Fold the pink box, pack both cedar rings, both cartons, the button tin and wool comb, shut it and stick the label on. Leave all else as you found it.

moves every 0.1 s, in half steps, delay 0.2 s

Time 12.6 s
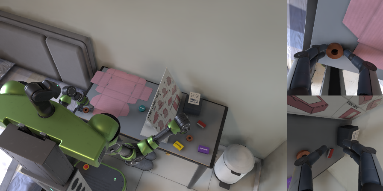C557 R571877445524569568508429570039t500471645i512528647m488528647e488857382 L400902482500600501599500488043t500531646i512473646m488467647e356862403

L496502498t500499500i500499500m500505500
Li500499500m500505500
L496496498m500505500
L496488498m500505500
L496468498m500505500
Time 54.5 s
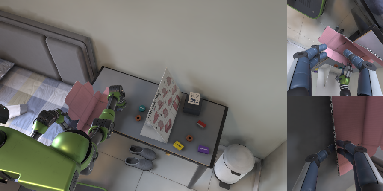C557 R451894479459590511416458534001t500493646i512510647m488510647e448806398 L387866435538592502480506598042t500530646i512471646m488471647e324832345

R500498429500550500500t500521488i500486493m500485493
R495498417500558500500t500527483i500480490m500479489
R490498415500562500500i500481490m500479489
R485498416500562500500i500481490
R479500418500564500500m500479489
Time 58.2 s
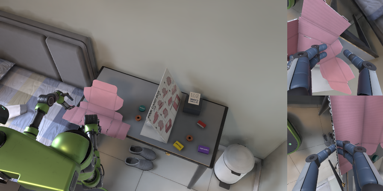C557 R426894434512590541536458583000t500495645i512508646m488509646e438832340 L378884487552584514481496598042t500530646i512471646m488471647e335830376

Rt500523486 L593566506
L611550461
L613530439
L594514433
L572506437
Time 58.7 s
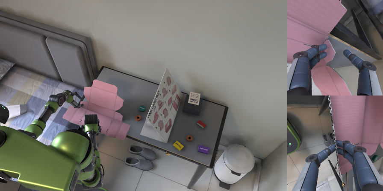C557 R426894434512590541536458583000t500495645i512508646m488509646e438833340 L389896496554583516480494598042t500530646i512471646m488471647e340826389

L546502441
L531498444
L517496445
L510494448
L505496462
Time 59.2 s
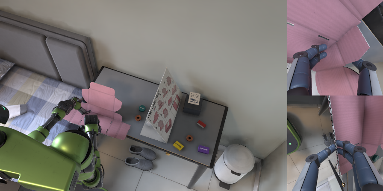C557 R427894433512591541536458583000t500495645i512508646m488509646e438832340 L403898484553583517480493598042t500531646i512471646m488471647e343828381

hold
hold
Lt500497499
L499500497t500496499
hold
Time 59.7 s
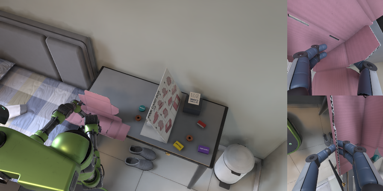C557 R427894433512591541536458583000t500495645i512509646m488509646e438832340 L405897477554583517480493598044t500533646i512471646m488471647e341830376

Lt500495499
L499506497
L499514497
L499520497t500495499
L499524497t500495500
L498524499
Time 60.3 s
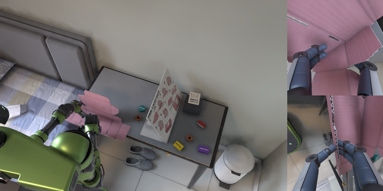C557 R427894433512591541536458583000t500495645i512509646m488509646e438832340 L405899477554583517480493598042t500531645i512471646m488471647e341830376

L499528497i500500501
Rt500523487i500480490m500477487
Lt500498500i500500503
hold
Li500500504
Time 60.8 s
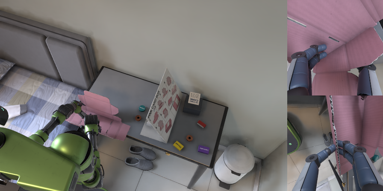C557 R426894433512591541536458583000t500495645i512509646m488509646e438832340 L405900477554582516480494598040t500529645i512471644m488471647e341829377

Lt500499500
Rt500522488i500481490m500478488
Rt500511495i500491496m500489495 L496528498i500499505
Rt500499500i500500501m500500501 L496526498
Rt500499500i500502500m500502500 Lt500499500
Rt500498499i500503499m500503499 L496524498i500498505
Rt500497499i500504499m500503499
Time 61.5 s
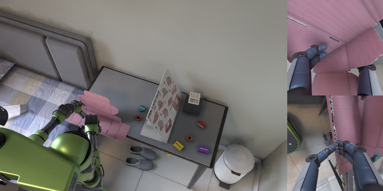C557 R426894433512590541536458583000t500494645i512509647m488510647e438832340 L405899477554583515480495598041t500529646i512472645m488471647e342829378

Rt500489500i500508500m500508500 L498522499i500497504
Rt500486500i500508500m500508500 Lt500499499
Rt500490500m500506500 Li500496504
Ri500503500
Li500495504
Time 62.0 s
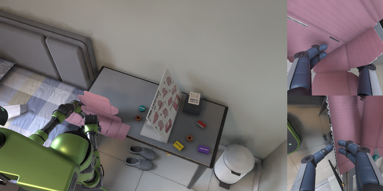C557 R426894433512590541536457583016t500483645i512517646m488517646e438832340 L405899477554583515480495598041t500530646i512472646m488471647e342829378

R509494509500496500500 L498524499
R519484524500490500500
R528478541500488500500 L498522499i500494504
R531478551500488500500
R530486558t500501500 Li500493503
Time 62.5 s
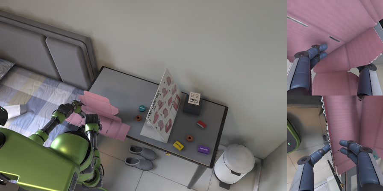C557 R428892435511590541533457584024t500478645i512519646m488520646e438832341 L405899477554583515480495598041t500530645i512473647m488471647e342829377

R527496558t500502500
R522506555t500504500
R519514549 Li500493503
R512514536t500506499
R506510522t500506499
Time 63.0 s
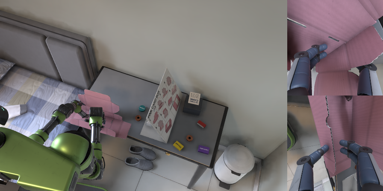C557 R433891446509591541530458586027t500476646i512519646m488520646e438831351 L405899477555582516480495598041t500530645i512472647m488471647e342829378

Rt500506499 L497524494t500498500i500492502
Rt500506499
Rt500506498 Li500491502
L495524493
Rt500506498
R501506503t500505499 L495526493i500491503
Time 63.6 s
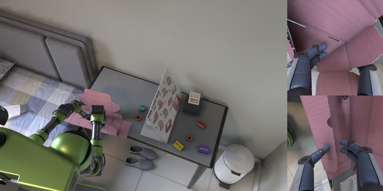C557 R434892449509591541530458586024t500478646i512519646m488520646e438830355 L405899477555582516479495598041t500530645i512472646m488471647e342829378

R501508503 Lt500498501
hold
R501508503t500503500
Li500490503
R503508504t500502500
Rt500501500 Lt500499499
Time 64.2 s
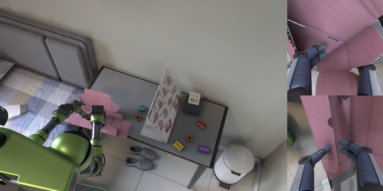C557 R434893449509591541530458586021t500481645i512519646m488520646e438830355 L405899478555582516479495598041t500530646i512472646m488471647e342829378

R503510504
Rt500500501
Rt500499501
Rt500498501 Li500489503
hold
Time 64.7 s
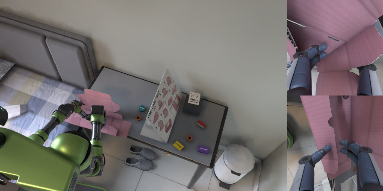C557 R434893449509591541530458586020t500482645i512519646m488520646e438830355 L405899478555582516479495598041t500530646i512472646m488471647e342829378

Rt500497501
R501508503
Rt500497501
R501510503t500496501
Rt500496502 Li500488504
Rt500496502
Rt500495502
Rt500495502 Li500487503
Lt500498500
Rt500494502
hold
Rt500494503 Li500487503
Rt500494503 Li500486503
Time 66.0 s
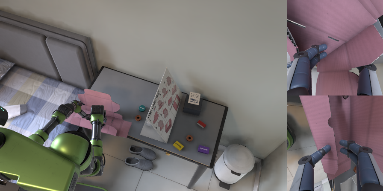C557 R434893449509591541530458586022t500481645i512519646m488520646e438830355 L405899478555582516479495598041t500530646i512472646m488471647e342829378

Rt500493503
hold
R502510501
Rt500493502
hold
Lt500499499i500486503
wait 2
R500510500 Li500485503
Rt500495501 Lt500499500
hold
Rt500496501
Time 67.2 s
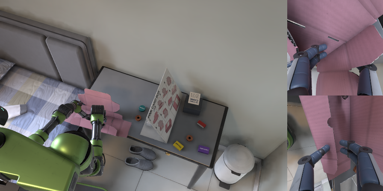C557 R434893449509591541530458586024t500478646i512519646m488520646e438830355 L405899478555582516479495598041t500530645i512471646m488471647e342829378

hold
Rt500497501
hold
R502510501t500498501 Lt500499501
hold
Rt500498501 Li500484503
Rt500498501 Lt500499500
Rt500499501
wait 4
Rt500499500 Lt500499499
hold
hold
Rt500500501
R501510503
hold
R501510503t500500501
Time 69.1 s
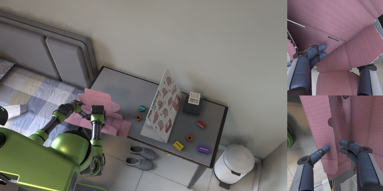C557 R434893449509591541530458586024t500478645i512519646m488520646e438830355 L405899478555582516479495598041t500530645i512471646m488471647e342829378

hold
hold
hold
L495528493i500484504
Lt500500501
hold
hold
Lt500499500i500483503
hold
hold
hold
Lt500498499
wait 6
Lt500499500
Lt500500501
Lt500500501
Lt500499500
Lt500499499
R497500489
R491488470
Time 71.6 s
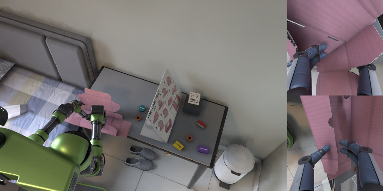C557 R434893449509591541530458586023t500479645i512519646m488520646e438830355 L405899478555582516479495598042t500530646i512471647m488471647e342829378

R483486447
R477492430t500498501
R478498436
Rt500500499 L495526488
Rt500501499
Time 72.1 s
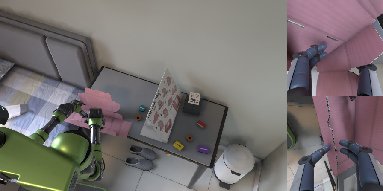C557 R431891441509590542530458586024t500478646i512519646m488520646e438831349 L405899478555582516479495598042t500530645i512470646m488471647e342829378

Lt500500501i500484503
Li500484503
hold
hold
hold
R501502498 Lt500499499
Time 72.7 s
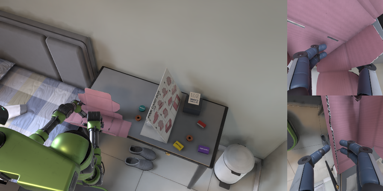C557 R430892438509590542530457585024t500479646i512519646m488520646e438832344 L405899478555582516479495598043t500531646i512471646m488471647e342829378

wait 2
Li500485503
hold
Lt500499500
hold
R499496497t500498500i500503501m500502501
R498476487m500502501
R496452477502500501500m500502500
R499428465508500502500i500501500
R512418466513504505500
R547426489518508512500
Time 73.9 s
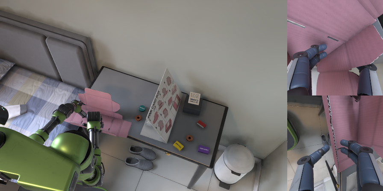C557 R430889436509590542530457585027t500477646i512522647m488522647e438832342 L405899478555582516479495598042t500530645i512471646m488471647e342829378

R584444521522512522500
R612472550522510526500
R623496568519508527500
R625518576512504527500
R625532580505500528500 Lt500498501
